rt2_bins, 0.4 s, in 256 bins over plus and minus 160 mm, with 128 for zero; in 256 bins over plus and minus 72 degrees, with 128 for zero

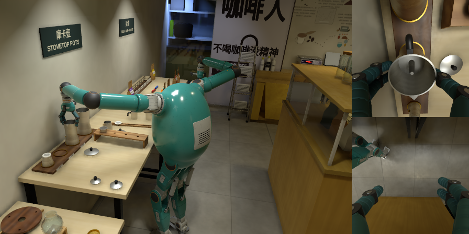R 195 -492 1107, -1 0 -100, 58 -82 0, 100, tips 0 -60 145, 12 58 146, -12 58 147. L 448 523 1006, 0 0 -100, -90 -44 -1, 69, tips 0 47 145, 12 -39 146, -12 -39 146. Base. Camera -1048 1248 1734, 60 -70 -39, -75 -66 5

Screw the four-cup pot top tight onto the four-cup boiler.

0 128 128 128 128 128 128 51 128 128 128 128 128 128 128 128 128 129 128 135 128 127 125 146 128 128 128 128 128 128 128 128 128 128 128 128
